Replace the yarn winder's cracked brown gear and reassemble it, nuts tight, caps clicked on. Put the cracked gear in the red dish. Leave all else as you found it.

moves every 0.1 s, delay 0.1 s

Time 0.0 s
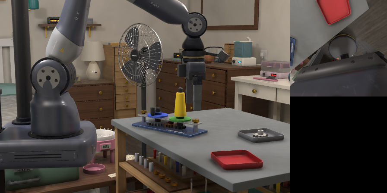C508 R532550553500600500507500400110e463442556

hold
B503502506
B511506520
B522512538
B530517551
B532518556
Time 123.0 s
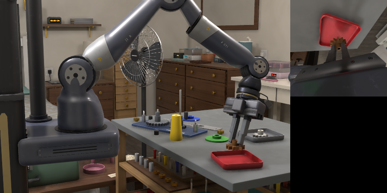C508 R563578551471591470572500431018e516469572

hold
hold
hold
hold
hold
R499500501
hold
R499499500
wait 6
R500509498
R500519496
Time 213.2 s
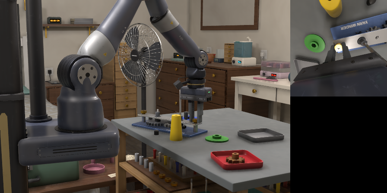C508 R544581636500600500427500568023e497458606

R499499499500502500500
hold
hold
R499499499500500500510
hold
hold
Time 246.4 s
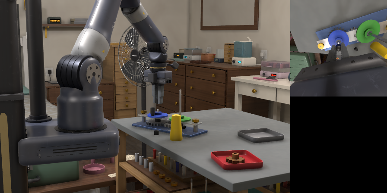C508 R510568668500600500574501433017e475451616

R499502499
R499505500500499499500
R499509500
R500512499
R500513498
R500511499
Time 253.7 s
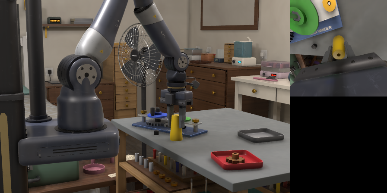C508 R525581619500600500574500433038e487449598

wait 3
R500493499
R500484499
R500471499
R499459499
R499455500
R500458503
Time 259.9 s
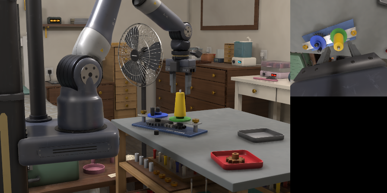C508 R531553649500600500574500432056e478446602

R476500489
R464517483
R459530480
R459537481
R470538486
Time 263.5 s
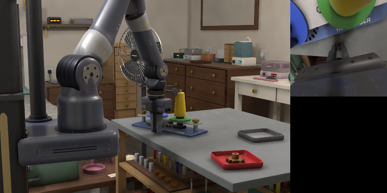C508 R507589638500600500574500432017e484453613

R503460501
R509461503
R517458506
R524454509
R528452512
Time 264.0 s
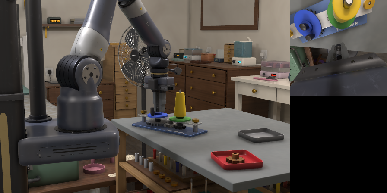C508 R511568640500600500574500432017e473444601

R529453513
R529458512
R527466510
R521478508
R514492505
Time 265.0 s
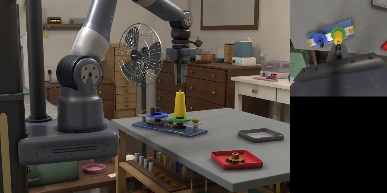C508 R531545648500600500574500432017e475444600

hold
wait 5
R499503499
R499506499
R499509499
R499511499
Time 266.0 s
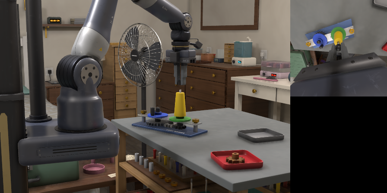C508 R531547648500600500574500432017e476445600

R500512499
R500511499
R500509499
R499508499
R499505499
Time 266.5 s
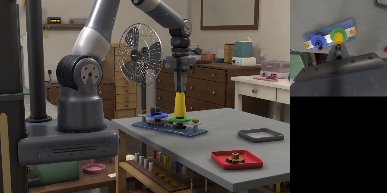C508 R531553648500600500574500432017e478446602

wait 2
R500504499
R500507499
R500511499
R499513498
R499514498
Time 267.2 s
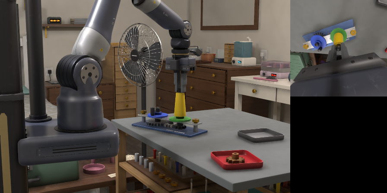C508 R531554649500600500574500432017e478446603

hold
R499510498
R499506498
R499502498
R499498498
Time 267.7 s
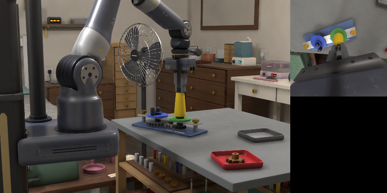C508 R531554649500600500574500432017e478446602

hold
hold
R499498498500499500517
R499499498
R500499499500500500500
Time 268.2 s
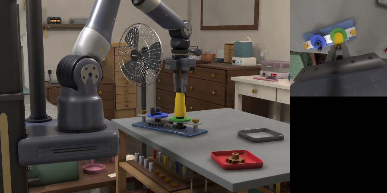C508 R531554648500600500574500433025e478446602

hold
hold
hold
R499494499
R499487499500500500540
R498480497500500500540
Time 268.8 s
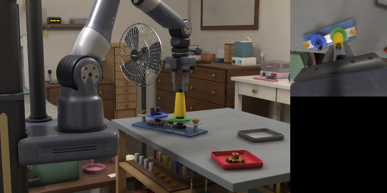C508 R531552648500600500574500433034e478446602

R494475494500500500540
R485472486500500500540
R476472478500500500537
R472477475
R472483475
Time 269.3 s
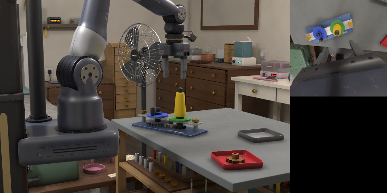C508 R523538642501600500574500433075e468441594

R480493482
R489501489
R496503495
hold
hold
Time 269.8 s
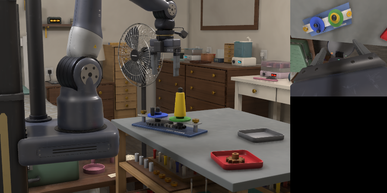C508 R516536635500600500574500433089e459437586

hold
hold
hold
hold
hold
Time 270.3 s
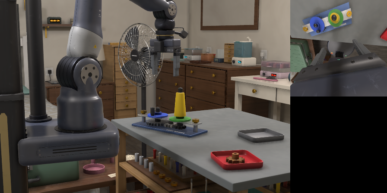C508 R516536635500600500574500433089e459437586

hold
hold
hold
hold
hold
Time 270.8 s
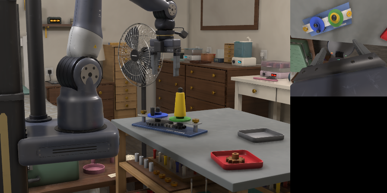C508 R516536635500600500574500433089e459437586

done
